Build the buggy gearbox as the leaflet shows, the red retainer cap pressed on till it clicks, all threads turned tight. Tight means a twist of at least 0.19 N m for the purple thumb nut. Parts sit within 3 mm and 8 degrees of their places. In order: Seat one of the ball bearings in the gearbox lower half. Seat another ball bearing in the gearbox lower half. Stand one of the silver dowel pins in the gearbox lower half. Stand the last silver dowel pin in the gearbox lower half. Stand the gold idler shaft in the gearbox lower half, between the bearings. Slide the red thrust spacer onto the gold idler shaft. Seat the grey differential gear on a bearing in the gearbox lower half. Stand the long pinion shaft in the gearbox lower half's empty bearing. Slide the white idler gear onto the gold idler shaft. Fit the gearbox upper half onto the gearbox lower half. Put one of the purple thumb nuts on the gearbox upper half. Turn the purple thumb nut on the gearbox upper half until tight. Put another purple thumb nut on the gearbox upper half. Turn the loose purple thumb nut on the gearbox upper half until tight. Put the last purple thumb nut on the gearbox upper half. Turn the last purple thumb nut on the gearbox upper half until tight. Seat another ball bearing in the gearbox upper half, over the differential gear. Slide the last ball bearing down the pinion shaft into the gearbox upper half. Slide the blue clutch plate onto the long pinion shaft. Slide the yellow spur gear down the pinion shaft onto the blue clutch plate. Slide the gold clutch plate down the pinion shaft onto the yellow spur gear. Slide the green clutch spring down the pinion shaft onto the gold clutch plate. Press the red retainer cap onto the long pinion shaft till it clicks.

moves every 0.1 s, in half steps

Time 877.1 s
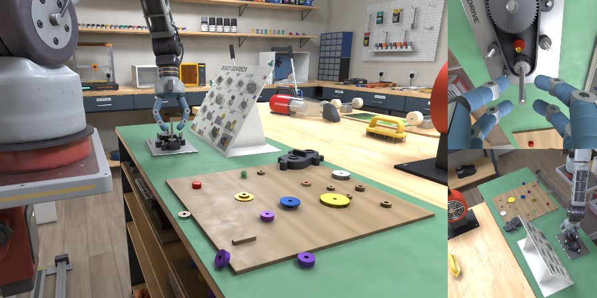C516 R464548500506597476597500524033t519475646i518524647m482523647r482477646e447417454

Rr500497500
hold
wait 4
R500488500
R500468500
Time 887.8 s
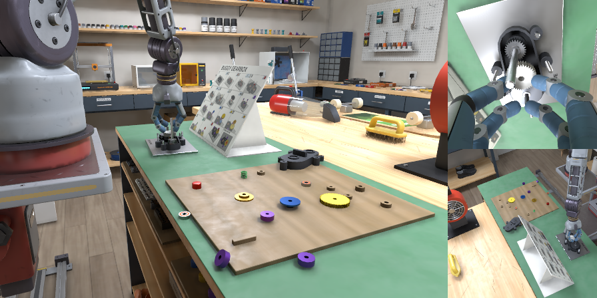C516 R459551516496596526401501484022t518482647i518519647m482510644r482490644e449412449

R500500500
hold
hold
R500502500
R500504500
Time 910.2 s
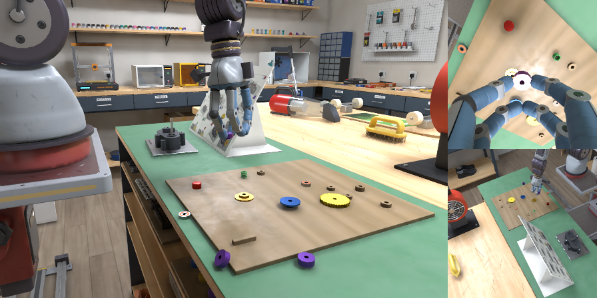C516 R509534422513599494537501593019t518482647i518518647m482506644r482493644e467388398

R444502639502394501500
R443502637502394501500
R439504635502394501500
R438504632502392501500
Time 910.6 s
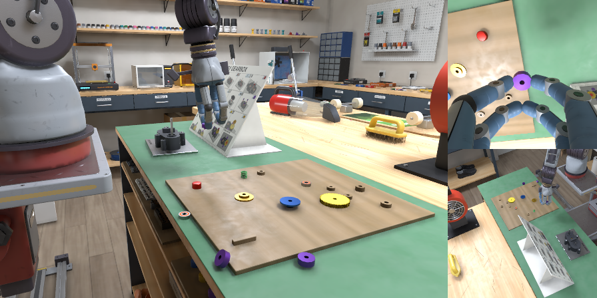C516 R497534451514599504462501593019t518482647i518518647m482506644r482493644e460390410

R436504631501392503500
R435502630501394503500
R431502629502394501500
R431502629502392501500
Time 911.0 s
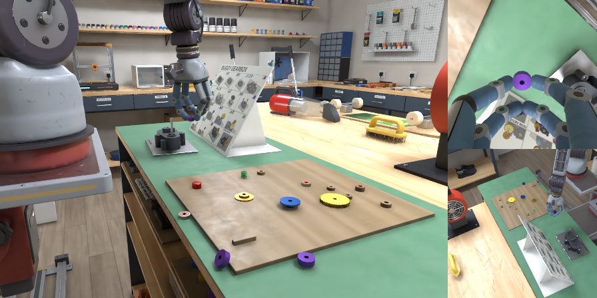C516 R482534478507599512408502540019t518482647i518518647m482506644r482493644e455393421

R428502630502394501500
R426502631502394501500
R424504630502398501500
R426506629502404501500
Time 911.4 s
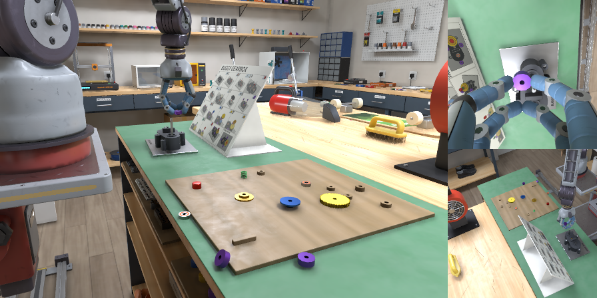C516 R467534505497599513406501467019t518482647i518518647m482506644r482493644e450400435

R427510627502410501500
R432514622502418501500
R439526613502430501500
R447536596502444501500
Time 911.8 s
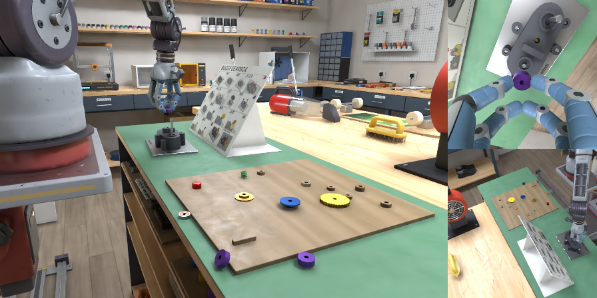C516 R454537526491599510434501425019t518482647i518518647m482506644r482493644e445413450

R463544567502460501500
R481542535502476501500
R496528513502490501500
hold
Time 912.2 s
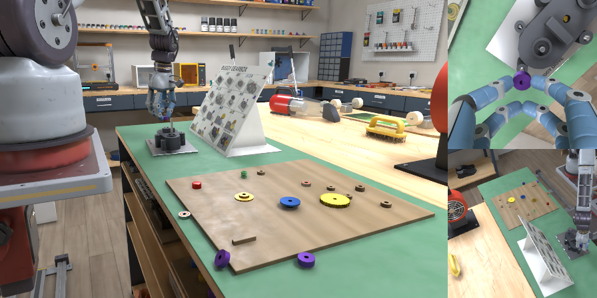C516 R448545536489599508450501413019t518482647i518518647m482506644r482493644e444423459

hold
R501500498500500500500
R501502498
R500512500
R500524500
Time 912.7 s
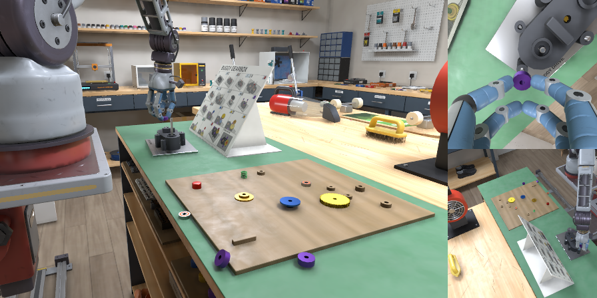C516 R449545536489599508450502413019t518482647i518518647m482506644r482493644e444423459

R500528500
R501524498
R501518498
R500512500
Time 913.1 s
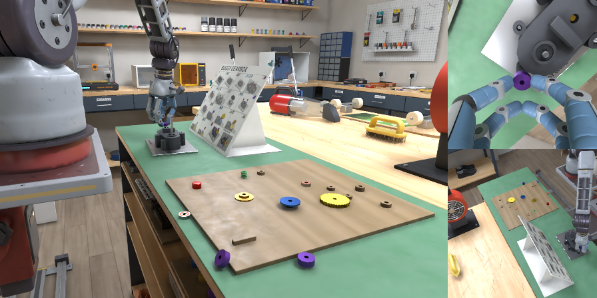C516 R449551535489599508450502413019t518482647i518518647m482506644r482493644e444426461

R500506500
R500504500
hold
hold
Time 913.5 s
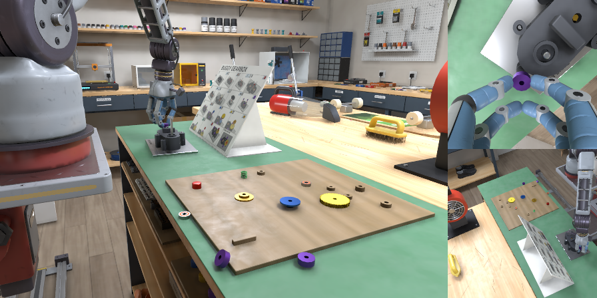C516 R449551536489599508450502413019t518482647i518517647m482506644r482493644e444426461

R505502504500544500500t500511497i500486496m500496499r500504499
R509502509500588500500t500512496i500485495m500495498r500505498
R512502508500606500500
R513502506500606500500
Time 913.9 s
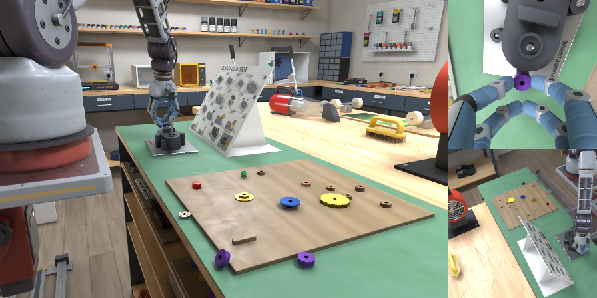C516 R451551537495599513411502455018t518483647i518517647m482506644r482493644e443425461

R512502503500606500500i500484494
R513502502500606500500
R514502498500606500500
R515502496500606500500
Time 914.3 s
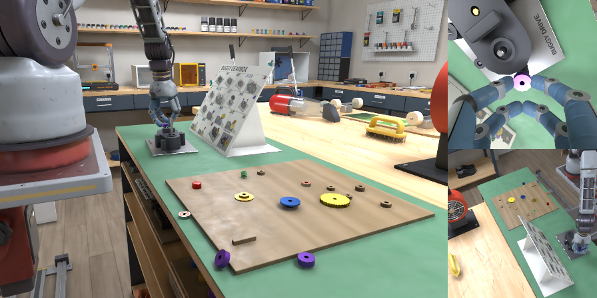C516 R454551538505599513404501529018t518483647i518517647m482506644r482493644e442425461

R512502493498608499500
R511502492498608499500
R508502493500578500500
R504502497500536500500
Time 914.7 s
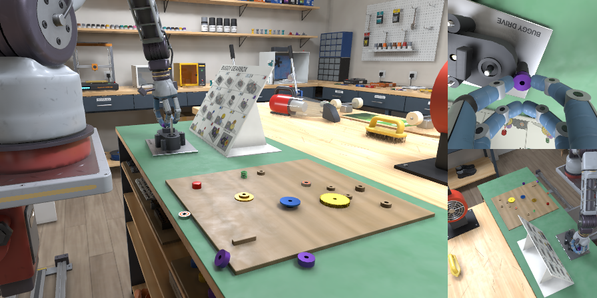C516 R456551536512599507440501580018t518483647i518517647m482506644r482493644e440426462

R501502498
hold
Rt500510496i499486495
Rt500504498i500493498m500498499r500502499
Rt500499500i500499500m500501500r500499500
Ri500501500
Rt500499500m500501500r500499500
Ri500501500m500501500r500499500
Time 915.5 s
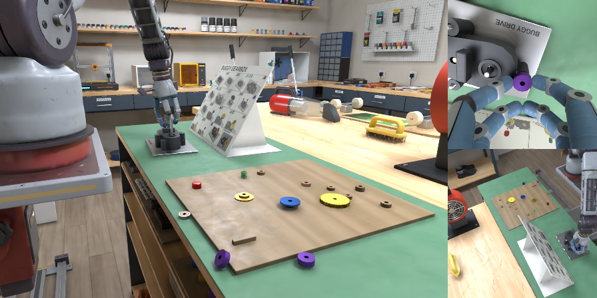C516 R456552536512599507441501581022t518481647i518520647m482507644r482492644e440427462

Rt500498500i500501500m500502500r500498500
Rt500496500i500504500m500504500r500496500
Rt500497500
Rt500499500i500502500m500505501r500495501
Rt500501500i500499500m500507502r500493502
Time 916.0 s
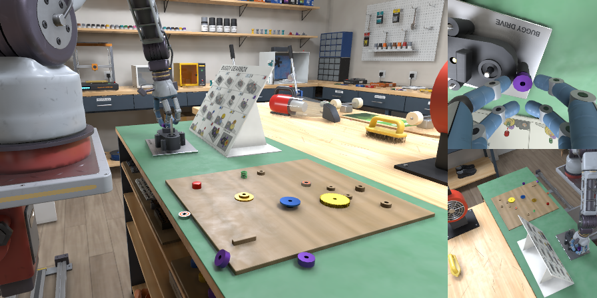C516 R456552536512599507441501581029t518478647i518523647m482511644r482488644e440427462

R500496500i500498499m500508502r500493502
R500492500
R500488500500500504500m500504501r500497501
R502484501501500512500i500499500r500498501
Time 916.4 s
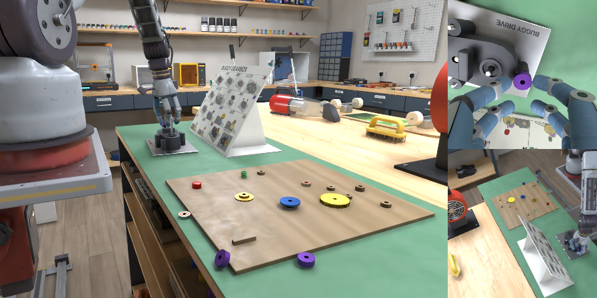C516 R456550536511599507441501580026t518479647i518521647m482519646r482481646e441426461

R502486501501500512500
R502492501
Rm500501500r500499500
hold
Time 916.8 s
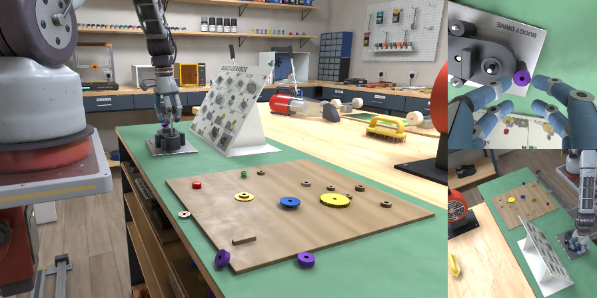C516 R456549536506600507441498580025t518479647i518520647m482520646r482480647e442425460

R500500500500498500500t500502499i500499500m500500501r500501500
R496500503500468500500t500505499i500496500m500496500r500505500
R492500507500424500500t500506500i500495500m500495500
R489500508500396500500t500502500i500497499m500496499r500503499
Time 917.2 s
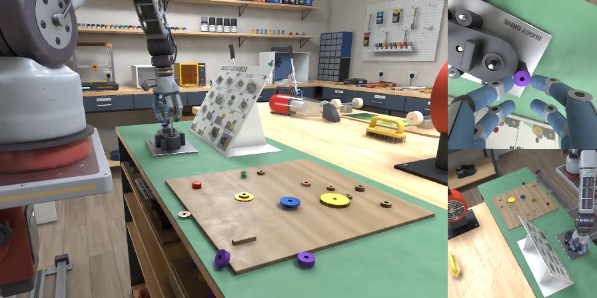C516 R455549536505600508429498570020t518482646i518518647m482519647r482482647e442425460

R488500507500388500500i500499500m500499500r500501500
R485500504500388500500t500501500i500499500m500499500r500501500
R484500501499388502500t500505498i500494498m500494498r500506498
R484500497499388502500t501500500i500500501m500500501r500500501
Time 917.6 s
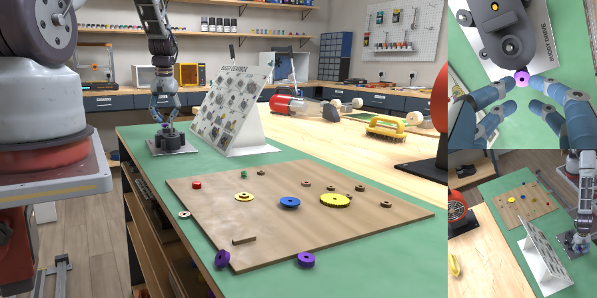C516 R452549538497600508401498487013t518485646i518515646m482515646r482485646e443426461

R485500495502388501500t500499500i500501500m500501500r500499500
R486502491502386501500t500499501i500502501m500502501r500498501
R489506490500388500500
R493506492500420500500
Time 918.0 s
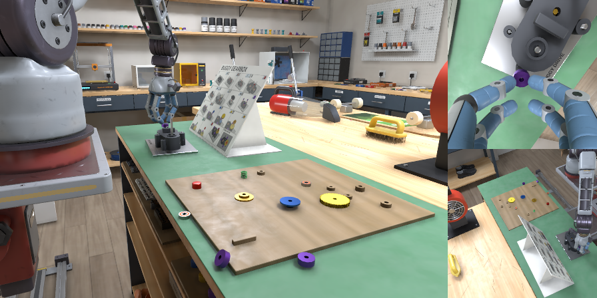C516 R449549536492600503441498419014t518485646i518515646m482515647r482485646e443427462

R497504496500464500500
hold
R500500500
R500500500500500500500m500499500
Rt500504500i500496500m500496500r500504500
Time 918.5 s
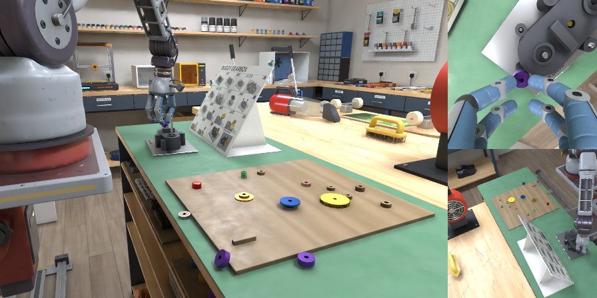C516 R449549535491600502455498411014t518486646i518515647m482515647r482485647e443427462

R499502502500502500500i500495500m500495500r500505500
R501500503500532500500t500505500i500495500m500495500r500505500
R505502507500576500500t500505500i500499500m500495500r500505500
R511502510500604500500t500501500m500495500r500505500
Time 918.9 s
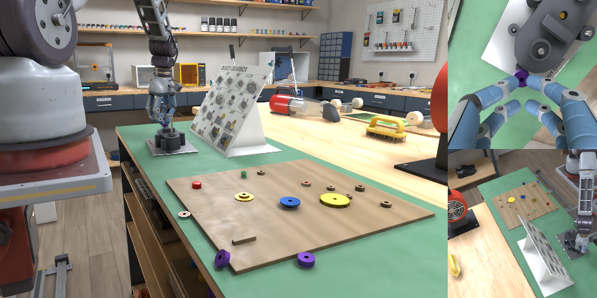C516 R449549536492600503441498419008t518488647i518513647m482511647r482490647e443427462

R514504509499612502500t500500499i500500499m500495500r500505500
R513504504499614502500t501504499i500494498m500497499r500503499
R515504501500612500500t501511496i500484494m500488494r500511494
R515502496498612499500t501517492i500475488m500479488r500520488
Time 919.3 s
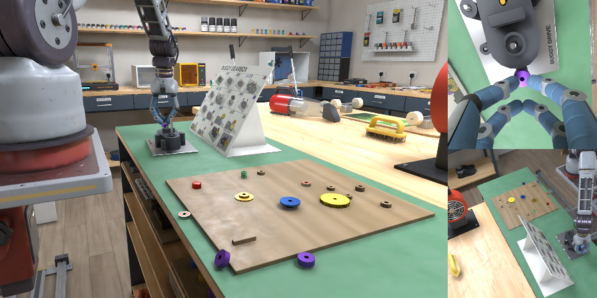C516 R452549538497600509400497496008t518489647i518514647m482506646r482494646e443426461

R514504494498612499500t501520490i500471485m500476486r500523486
R513504491500612500500m500477486
R511504487500612500500
R509504486500614500500
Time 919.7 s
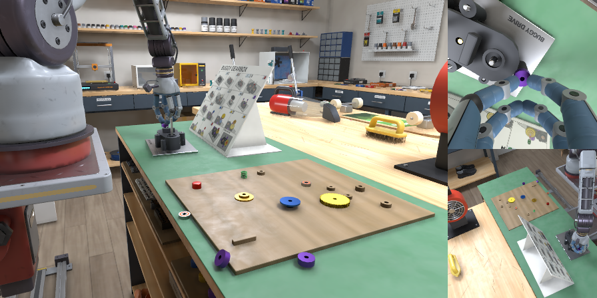C516 R456549537504600508428497570008t518489647i518514647m482505645r482495645e443425461

R505504485498614499500
R502504483498612499500
R499504484500612500500
R497504483500612500500
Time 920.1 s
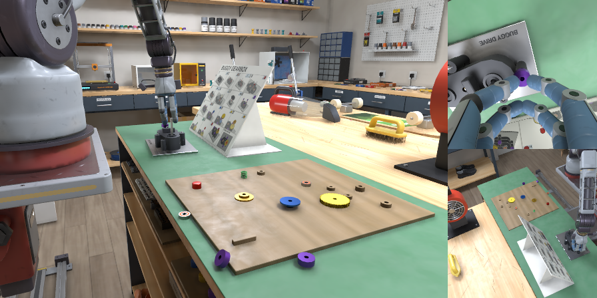C516 R457549533509600503502497600008t518489647i518514647m482505645r482495645e442425461

R494504484500612500500
R491504487498614499500
R487504489498612499500
R490504493500580500500
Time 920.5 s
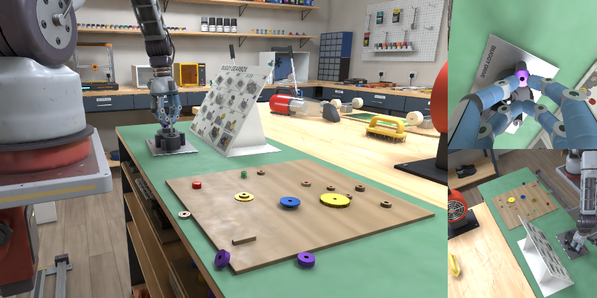C516 R455549530508600495574497568008t518489647i518514647m482505645r482495645e441426461

R495504497500536500500
hold
hold
R499500502t500520490
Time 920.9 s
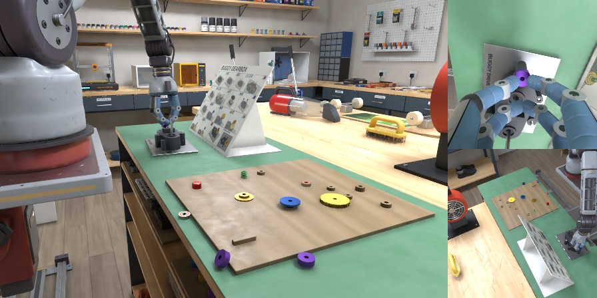C516 R455549530507600494584497555008t518489647i518514647m482505645r482495645e441426461

R499496502500492500500t500517492i500475488m500482490r500518490
R505496504500454500500t500507496i500487494m500495496r500505496
R508496511499412502500t500498499i500498498m500507500r500493500
R509496513499388502500t500495499i500501499m500509501r500490501
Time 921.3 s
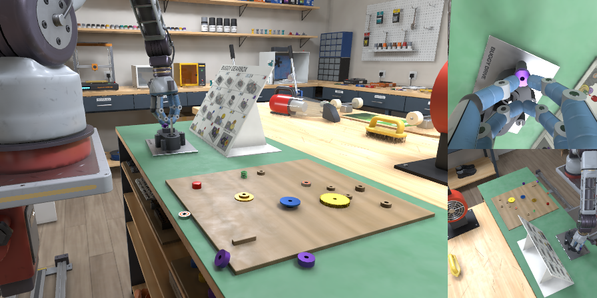C516 R456549530508600496570497571008t518489647i518514648m482506645r482494645e441426461

R506496514502384501500t500495500m500508502
R504498515502384501500r500495502
R501500516500384500500t500499500r500498501
R497500514500384500500
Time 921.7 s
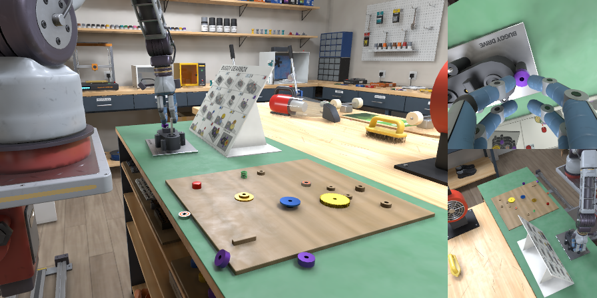C516 R457549534508600503494497600014t518485646i518514646m482514647r482485646e442425460

R496500513500384500500
R491500514500386500500
R489502513500386500500
R487500509502384501500
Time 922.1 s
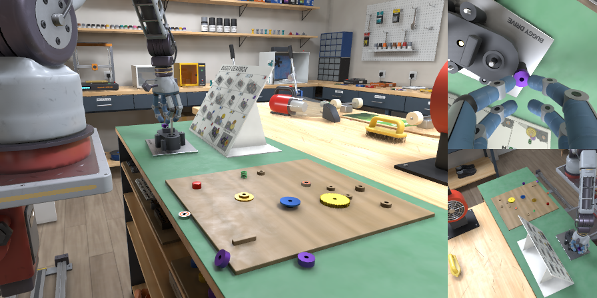C516 R455549537503600508416498555014t518485646i518515646m482514647r482485647e443425461

R487500505502384501500
R484500501500384500500
R483500498500384500500
R484502497500384500500
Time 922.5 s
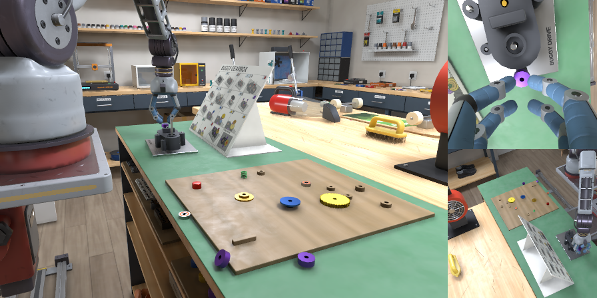C516 R451549538496600508403498474014t518485646i518515646m482514647r482485647e443426461

R487506494500392500500
R491506496499430502500
hold
R500500500500496500500
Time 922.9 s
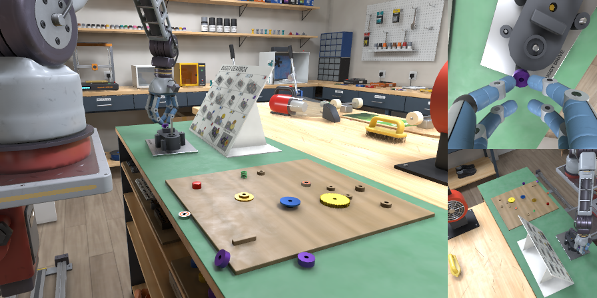C516 R449550537492600504429497430014t518485646i518515646m482514647r482485647e443427462

hold
Rt500501500i500499500m500498500r500502500
Rt500504500i500495500m500495500r500505500
R502502501500508500500m500495500
R507502503500546500500t500504500i500498500m500495500r500505500
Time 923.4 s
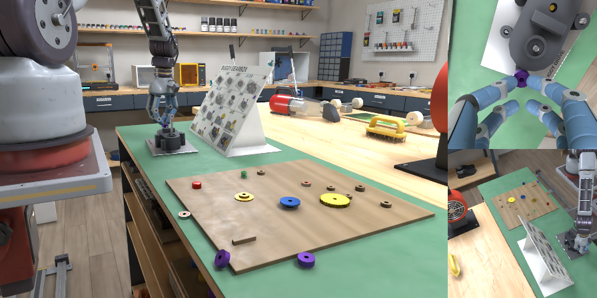C516 R449550537492600504428497431009t518487646i518513647m482511647r482488647e443427462

R513502506500588500500t500504501i500500499m500495500r500505500
R514502507500612500500t500499501m500495500r500505500
R514504503500616500500t500499500i500498499m500499499r500501499
R514504498500616500500t500506497i500488496m500490495r500509495
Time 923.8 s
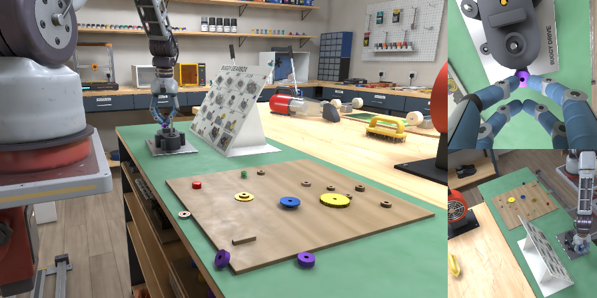C516 R452549538497600509400497496008t518489647i518513646m482507647r482492647e443426461

R516504494500616500500t500513494i500479491m500481490r500519490
R515502492498616499500t500518491i500473486m500476486r500524486
R512502488498616499500
R511502487500616500500
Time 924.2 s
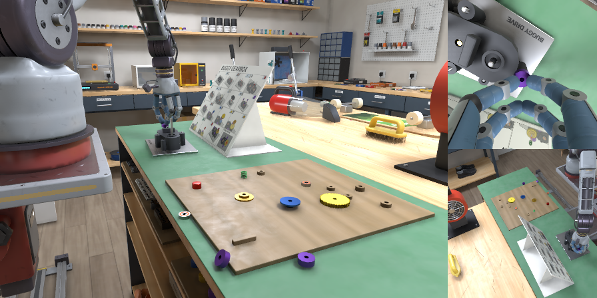C516 R456550537504600508430497571007t518490646i518513647m482505645r482495645e443426461

R508502484500614500500r500522487
R503502484498614499500
R502502483498616499500
R497502483498616499500
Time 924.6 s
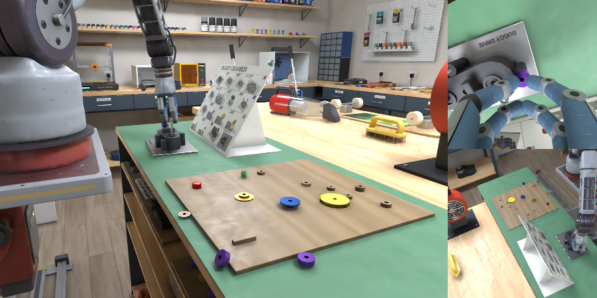C516 R457550533509600502505497600007t518489646i518513647m482505645r482495645e442425461

R494502484498616499500
R492502485500616500500
R490502488500608500500
R493502492498570499500
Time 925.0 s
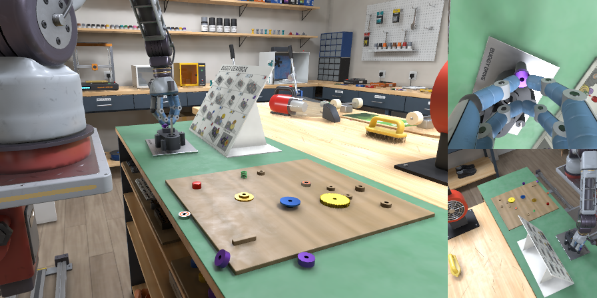C516 R455550530508600496576497564007t519490646i518513647m482505645r482495645e441426461

hold
hold
hold
R500498500t500516492i500475488m500480489r500520489
